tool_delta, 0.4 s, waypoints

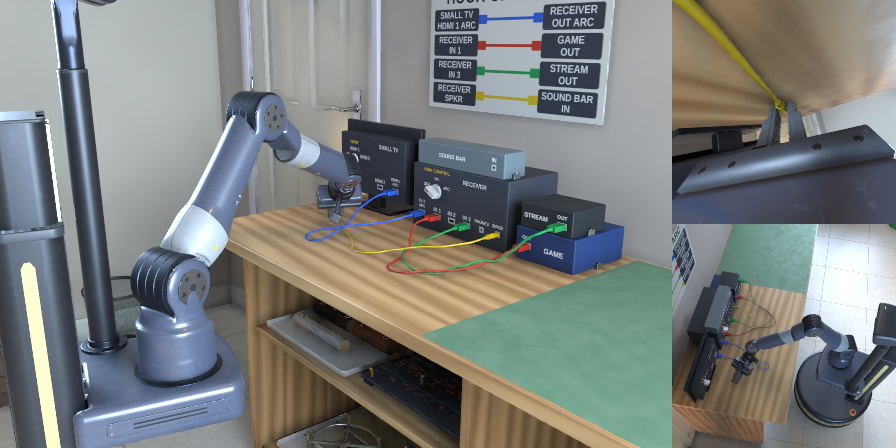R -10 462 1751, -13 65 75, -99 0 -17, 13. Base. Camera 478, 0 27 96, 100 1 0

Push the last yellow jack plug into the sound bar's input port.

R499500498500500500487 B500499500
